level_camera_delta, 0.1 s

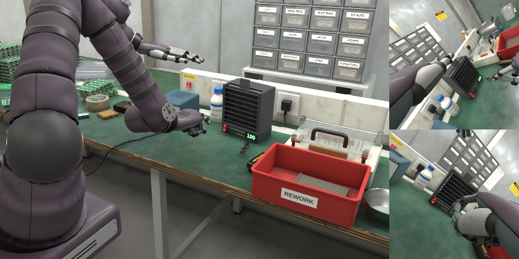R 4 506 1023, 37 87 34, 64 -50 59, 0, tips 34 89 105, 30 118 140, 6 31 67, -9 29 61, -21 30 56. L -87 358 1174, 34 94 4, -93 34 -10, 31, tips 61 -119 82, 27 -159 110, 4 -170 116, -18 -161 111, -41 -133 101. Camera 577, 0 42 91, 100 0 0

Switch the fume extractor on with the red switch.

done
